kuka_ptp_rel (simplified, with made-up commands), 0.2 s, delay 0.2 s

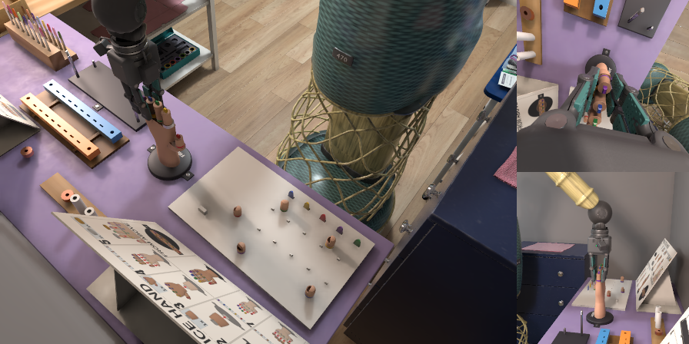R joints 156 13 12 115 -23 -46 110, 654 -199 1009, 0 0 -100, -100 -5 0, 24. Torso joints 551. Camera 952 375 1628, -44 -37 -82, -67 74 2

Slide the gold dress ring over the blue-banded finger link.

PTP_REL {A1 -0.03, A2 0.04, A3 -0.01, A4 -0.03, A5 0.03, A6 0.01, A7 -0.05}
GRIP(33.8)
